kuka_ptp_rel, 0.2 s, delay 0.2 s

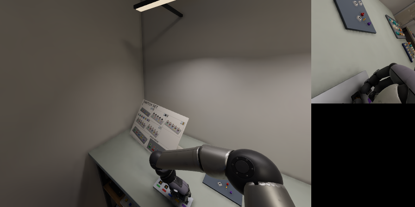R joints 120 7 44 89 -60 -92 161, 454 -72 15, -8 2 -100, -24 -97 0, 5, tips 15 26 90, 15 51 91, 5 37 62, -8 34 55. Torso joints 710. Base. Camera 144 6 562, 93 7 -36, 7 -100 0

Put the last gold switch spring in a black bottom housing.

PTP_REL {A1 1.23, A2 0.15, A3 0.31, A4 0.13, A5 0.72, A6 -0.84, A7 -0.48}
